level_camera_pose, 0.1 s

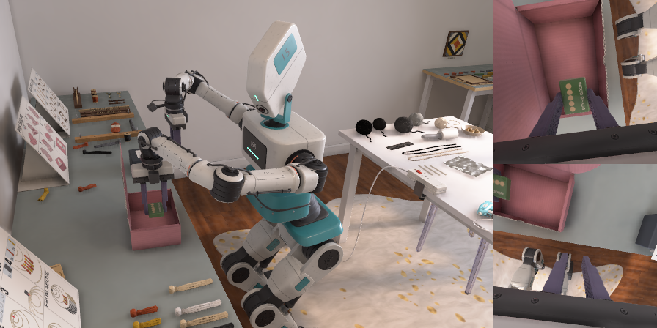R -237 705 1444, 0 100 -1, -39 1 92, 30. L -272 793 1188, 0 100 -1, 96 0 29, 49. Base. Camera 907, 2 46 89, 100 -4 0
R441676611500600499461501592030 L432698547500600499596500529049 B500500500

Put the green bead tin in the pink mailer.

L432708549501600500596499528039
